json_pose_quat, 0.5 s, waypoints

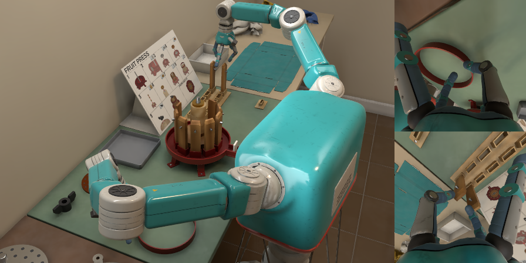R 562 -467 968, -1 0 -100, 98 18 -1, 32, tips 0 -22 123, 96 0 108, 0 23 123, -94 0 110. L 369 352 833, -29 -18 -94, 79 52 -34, 20, tips 0 17 123, 96 0 108, 0 -16 123, -93 0 111. Base. Camera -257 950 1760, 45 -67 -59, -83 -56 0
{"right": {"position": [0.562, -0.467, 0.968], "rotation": [0.003, -0.641, -0.768, 0.002], "gripper": 0.032, "thumb": [0.000, -0.022, 0.123], "index": [0.096, 0.000, 0.108], "middle": [0.000, 0.023, 0.123], "ring": [-0.094, 0.000, 0.110]}, "left": {"position": [0.369, 0.352, 0.833], "rotation": [0.084, -0.468, -0.867, 0.150], "gripper": 0.020, "thumb": [0.000, 0.017, 0.123], "index": [0.096, 0.000, 0.108], "middle": [0.000, -0.016, 0.123], "ring": [-0.093, 0.000, 0.111]}, "base": [0.000, 0.000, 0.000]}

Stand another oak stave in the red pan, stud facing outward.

{"right": {"position": [0.563, -0.470, 0.963], "rotation": [0.001, -0.640, -0.768, 0.003], "gripper": 0.026, "thumb": [0.000, -0.019, 0.124], "index": [0.096, 0.000, 0.109], "middle": [0.000, 0.018, 0.123], "ring": [-0.096, 0.000, 0.109]}, "left": {"rotation": [0.084, -0.468, -0.867, 0.151], "index": [0.097, 0.000, 0.108], "middle": [0.000, -0.017, 0.123], "ring": [-0.097, 0.000, 0.108]}}
